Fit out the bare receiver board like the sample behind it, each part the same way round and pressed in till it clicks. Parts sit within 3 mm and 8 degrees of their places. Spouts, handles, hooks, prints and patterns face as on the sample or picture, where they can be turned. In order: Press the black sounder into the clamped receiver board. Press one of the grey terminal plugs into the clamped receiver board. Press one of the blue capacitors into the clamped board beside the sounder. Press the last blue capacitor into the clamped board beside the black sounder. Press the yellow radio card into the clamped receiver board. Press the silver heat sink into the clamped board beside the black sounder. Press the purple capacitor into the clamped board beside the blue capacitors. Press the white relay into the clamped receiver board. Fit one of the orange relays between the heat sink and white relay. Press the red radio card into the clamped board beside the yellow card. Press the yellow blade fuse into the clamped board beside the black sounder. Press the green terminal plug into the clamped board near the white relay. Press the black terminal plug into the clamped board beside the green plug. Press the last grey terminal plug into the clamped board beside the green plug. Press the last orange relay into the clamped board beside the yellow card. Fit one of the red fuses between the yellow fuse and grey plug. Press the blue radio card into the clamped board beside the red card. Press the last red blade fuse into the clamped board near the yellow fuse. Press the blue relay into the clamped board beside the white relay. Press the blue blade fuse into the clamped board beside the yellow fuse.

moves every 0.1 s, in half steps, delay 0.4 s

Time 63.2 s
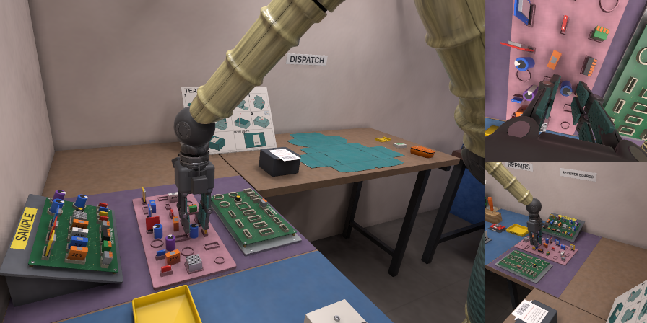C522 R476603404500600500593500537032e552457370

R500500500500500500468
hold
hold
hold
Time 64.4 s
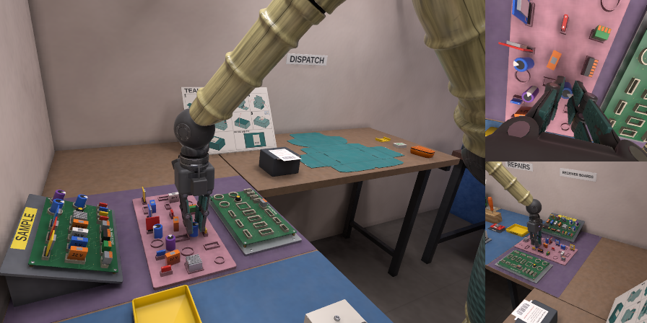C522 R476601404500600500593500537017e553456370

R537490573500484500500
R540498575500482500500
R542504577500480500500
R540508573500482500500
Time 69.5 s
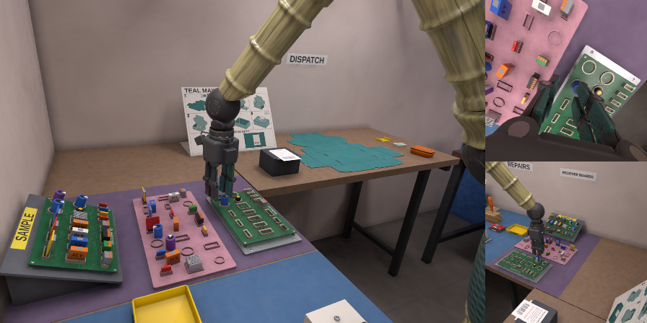C522 R486595430500600500582500558033e559447393

R441504437500510500500
R443506439500510500500
R444506440499510501500
R444506440500510503500
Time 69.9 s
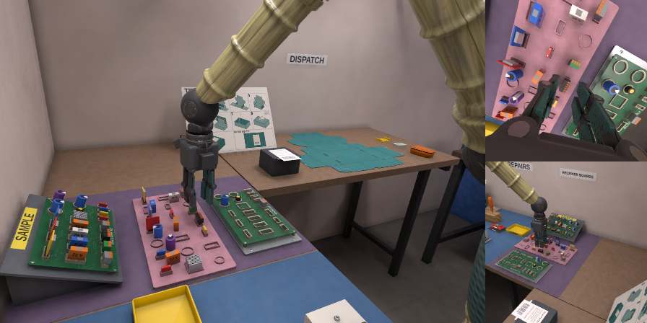C522 R474595417500600500586500551033e554453381

R452504451501508501500
R468506464500504500500
R482504481499502501500
hold
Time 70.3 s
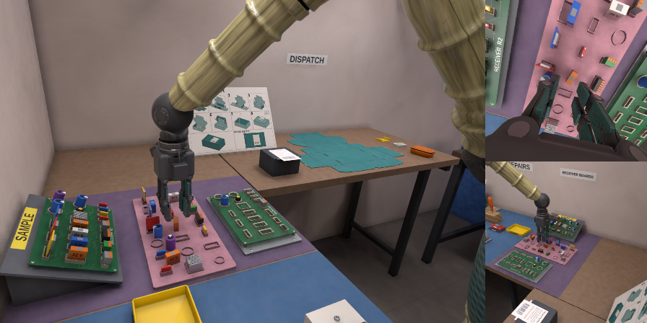C522 R461596403500600500590500545033e548460372

hold
hold
R500514500
R499528499
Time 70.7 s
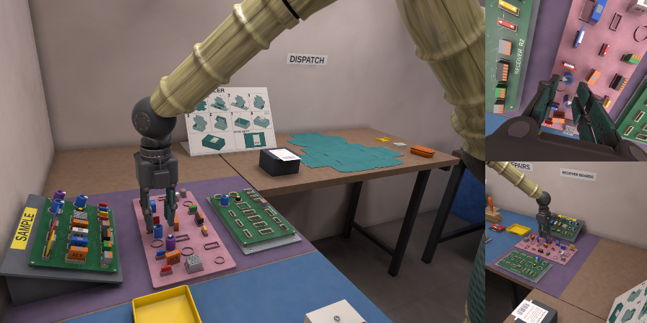C522 R457597399500600500590500543033e546463369

R499534499
R500530500
R501520499
R501514499
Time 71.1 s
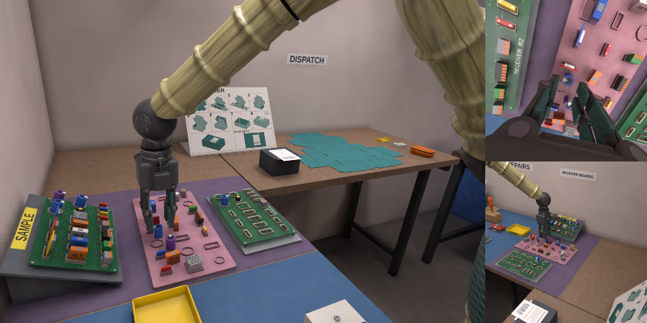C522 R456600398500600500590500543033e545465369

hold
R500502500
hold
hold
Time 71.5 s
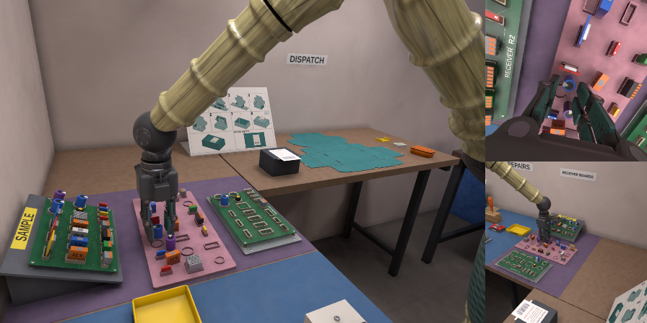C522 R456605398500600500590500543033e543467370

R500500500500500500467
hold
hold
hold
R500496500
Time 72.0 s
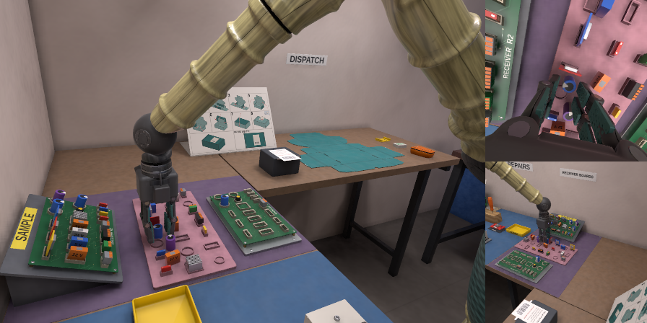C522 R456606398500600500590500543029e543467370

R500486500
R501474499
R501462499
R501456501
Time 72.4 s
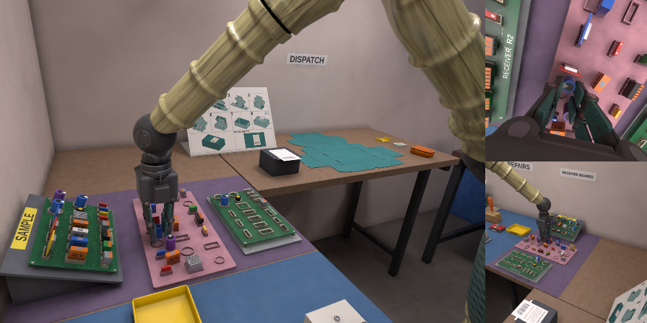C522 R456605398500600500590500543020e543467370

R504456504500494500500
R508460509500484500500
R513466516500474500500
R515474524501466499500e517476528
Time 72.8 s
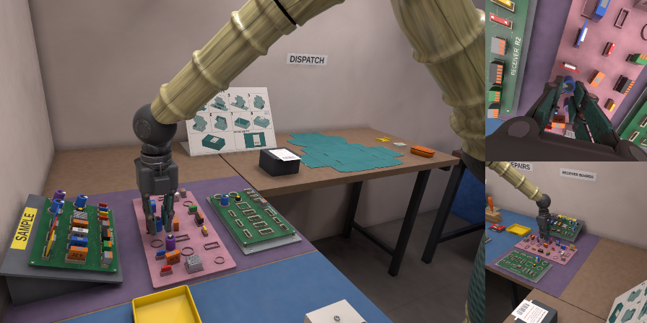C522 R456598398500600500590500543020e546464369

R518482527501464499500e514480534
R518488524500462500500e514480537
R518492524500462500500
R518494524500462500500
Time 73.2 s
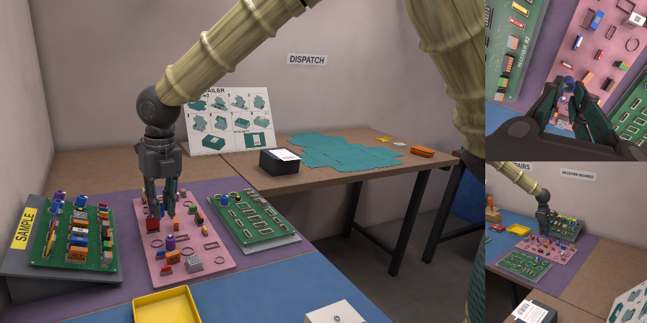C522 R459591402500600500581500558020e550458374

R518494524500462500500
R518496524500462500500
R518498524501462499500
R518498524501462499500
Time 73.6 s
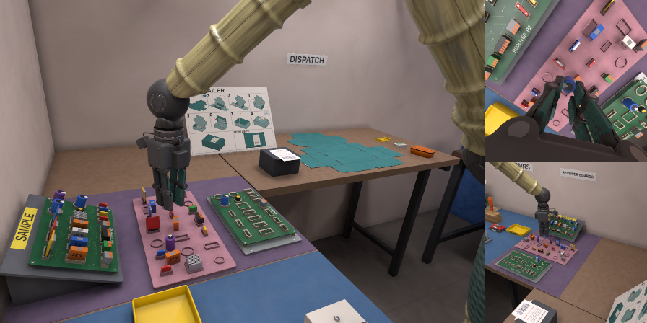C522 R463589408500600500559500581020e553454382

R518498524500462500500
R518498524500462500500
R518500524500462500500
R518500524500462500500
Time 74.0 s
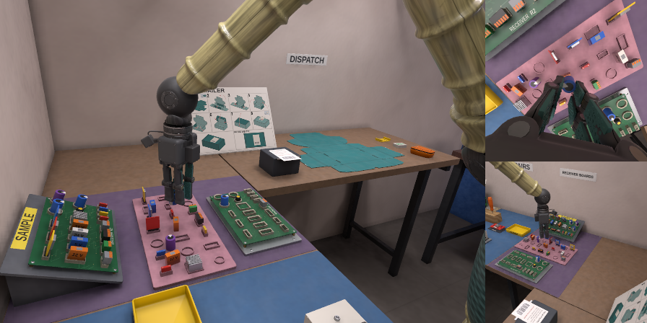C522 R467588413500600501536500593020e556451392

R518500524500462500500
R518498524500462500500
R518500524501462499500
R518500524501462499500
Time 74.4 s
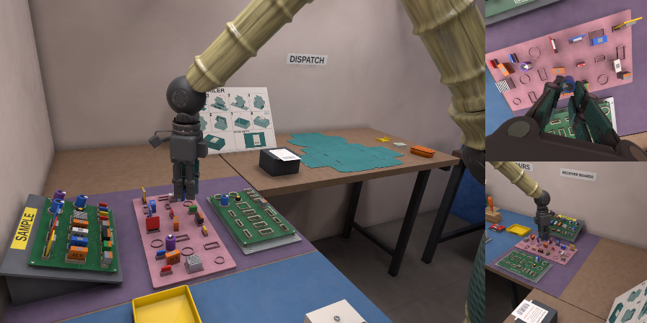C522 R471588418500600500508500600020e559448403

R518500524500462500500
R517498526500462500500
R518500524500462500500
R518500524500464500500
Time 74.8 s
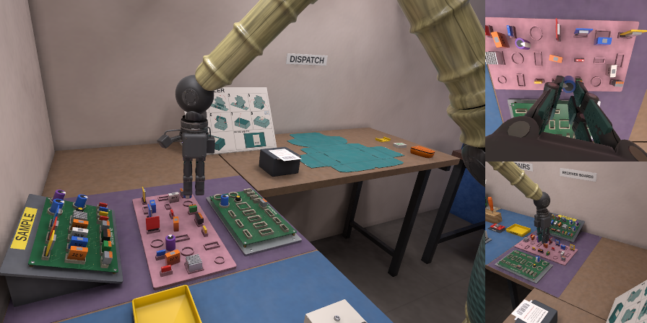C522 R475588423500600500479500598020e562447412

R518500524500464500500
R518498524500462500500
R518500524501462499500
R518500524501462499500
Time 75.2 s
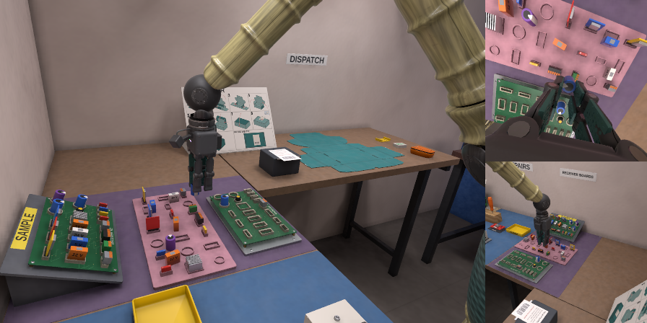C522 R478589429500600500453500588020e566447423

R517500523500462500500
R518500524500462500500
R520500526500462500500
R518500524500462500500
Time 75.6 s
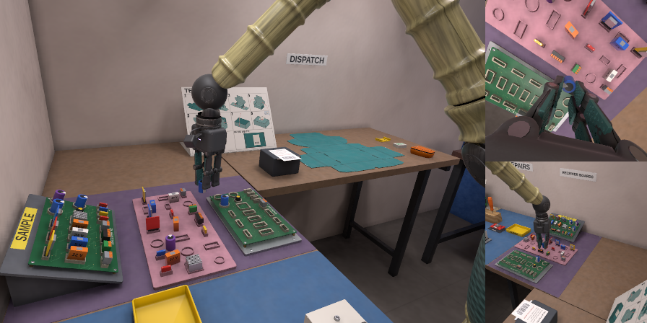C522 R482589434500600500430500571020e570447433

R518500524500462500500
R518502524501462501500
R518502524501462501500
R517500523501462499500
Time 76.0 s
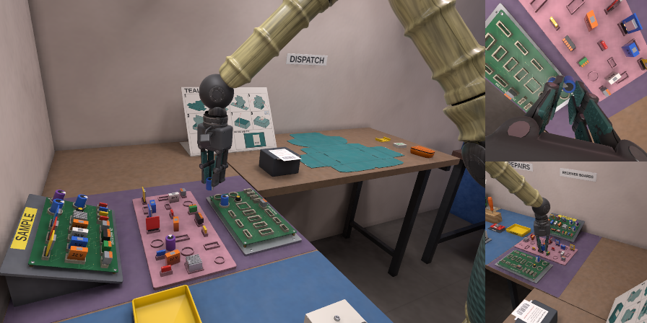C522 R486589440500600500412500548020e575448444

R517502523501462499500
R518506524500462500500
R518508524500462500500
R518508524500462500500
